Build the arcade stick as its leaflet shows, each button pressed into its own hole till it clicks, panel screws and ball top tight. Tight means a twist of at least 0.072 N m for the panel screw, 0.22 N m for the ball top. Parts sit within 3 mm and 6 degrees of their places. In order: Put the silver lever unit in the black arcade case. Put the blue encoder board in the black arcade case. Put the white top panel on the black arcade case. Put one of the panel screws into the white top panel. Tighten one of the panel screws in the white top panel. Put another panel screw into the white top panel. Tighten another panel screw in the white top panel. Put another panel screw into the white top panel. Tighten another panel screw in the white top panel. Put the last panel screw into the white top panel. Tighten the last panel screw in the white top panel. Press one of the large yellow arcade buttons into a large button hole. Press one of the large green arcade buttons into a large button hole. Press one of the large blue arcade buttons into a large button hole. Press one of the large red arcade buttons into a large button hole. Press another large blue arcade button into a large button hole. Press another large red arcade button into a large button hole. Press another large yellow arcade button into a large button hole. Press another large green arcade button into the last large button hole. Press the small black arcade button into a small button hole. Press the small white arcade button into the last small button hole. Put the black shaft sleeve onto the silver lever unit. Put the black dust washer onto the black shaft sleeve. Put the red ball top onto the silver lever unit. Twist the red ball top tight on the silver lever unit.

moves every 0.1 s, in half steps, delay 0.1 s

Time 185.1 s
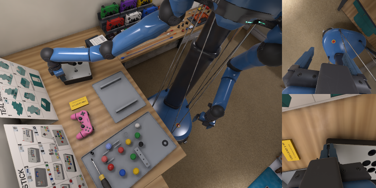C561 R393724391499600500455500589008e473657397 L629759332500600500411500545094e663676400

R502500499500608500500
R502500499499608498500
R502500499499608498500
R502500499500608500500
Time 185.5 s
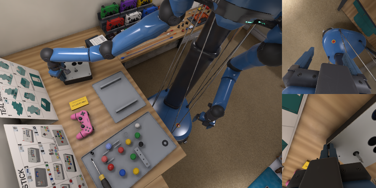C561 R393724391499600500535500594008e472657397 L629759332500600500411500545094e663676400

R502500499500608500500
R502500499500608500500
R502500499500606500500
R502500499498608501500
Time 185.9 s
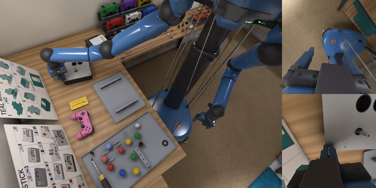C561 R393724391500600501593500538008e472657397 L629759332500600500411500545094e663676400

R502500499498608501500
R502500499500608500500
R502500499500608500500
R502500499500608500500
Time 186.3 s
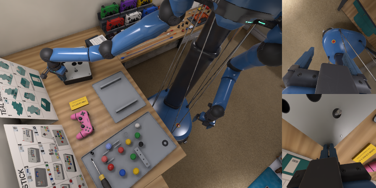C561 R393724391500600501590500457008e472656397 L629759332500600500411500545094e663676400

R502500499500608500500
R502498499500600500510
R502498499500566500507
R502498499500528500500
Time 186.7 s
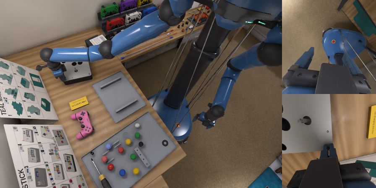C561 R393724391501600501536500407010e472656397 L629759332500600500411500545094e663676400

R500498500500508500500
hold
hold
hold
R500500500
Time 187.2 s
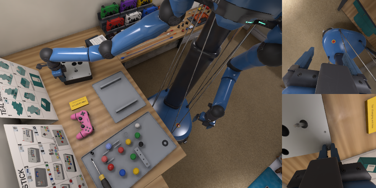C561 R393724390501600500530500404015e472656397 L629759332500600500411500545094e663676400

hold
hold
R500500500500456500500
R500500500500412500500
R500500500500396500500
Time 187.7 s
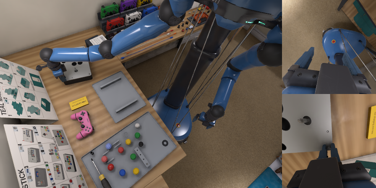C561 R393724391501600501551500414015e472656397 L629759332500600500411500545094e663676400

R500500500500394500500
R500498500500396500500
R500498500500396500500
R500500500499394498500
